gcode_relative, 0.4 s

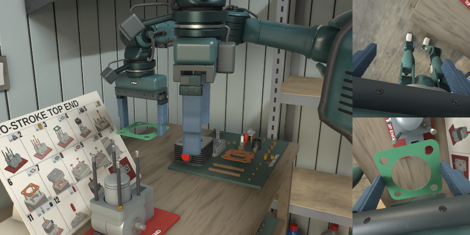R 517 -134 251, -1 -2 -100, 94 -35 -1, 94. L 357 178 359, 0 0 -100, 0 -100 0, 110. Base. Camera 307 642 516, 16 -94 -29, -99 -17 0

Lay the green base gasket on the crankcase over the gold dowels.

T1 G91 G1 X36.3 Y61.0 Z-9.0 A-0.1 B-0.2 C-0.3 S90.3
